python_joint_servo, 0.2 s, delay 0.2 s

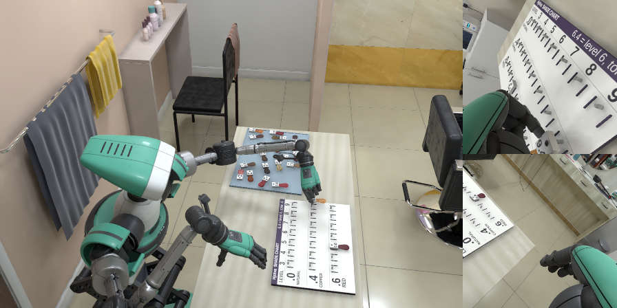R joints 123 55 -62 99 -86 97 -155, 502 -206 1171, 1 1 -100, 92 38 1, 96, tips 15 -12 123, 21 106 124, 4 106 125, -13 107 122, -28 104 102. L joints 79 57 -45 62 102 -82 -88, 633 406 895, 33 6 -94, -17 99 0, 11, tips 15 -29 124, 15 -65 125, 6 -45 63, -10 -43 56, -22 -41 51. Torso joints 160. Base. Camera 735 -1010 2191, -24 76 -61, 96 28 -2
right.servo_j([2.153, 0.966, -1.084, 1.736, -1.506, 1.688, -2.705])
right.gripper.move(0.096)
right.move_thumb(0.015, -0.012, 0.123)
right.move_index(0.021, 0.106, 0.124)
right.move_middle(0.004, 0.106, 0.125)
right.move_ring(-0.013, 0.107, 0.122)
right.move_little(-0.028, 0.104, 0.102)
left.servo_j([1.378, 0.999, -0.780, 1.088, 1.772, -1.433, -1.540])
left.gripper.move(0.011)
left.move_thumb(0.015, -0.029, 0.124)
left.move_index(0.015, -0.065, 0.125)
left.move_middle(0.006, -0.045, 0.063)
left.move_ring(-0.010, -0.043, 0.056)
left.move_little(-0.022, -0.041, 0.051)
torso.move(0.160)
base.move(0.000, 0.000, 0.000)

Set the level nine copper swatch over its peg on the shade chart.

left.servo_j([1.404, 0.946, -0.789, 1.019, 1.759, -1.455, -1.594])
left.gripper.move(0.000)
left.move_thumb(0.016, -0.034, 0.123)
left.move_index(0.016, -0.060, 0.124)
left.move_middle(0.006, -0.045, 0.064)
left.move_ring(-0.010, -0.043, 0.058)
left.move_little(-0.021, -0.041, 0.053)
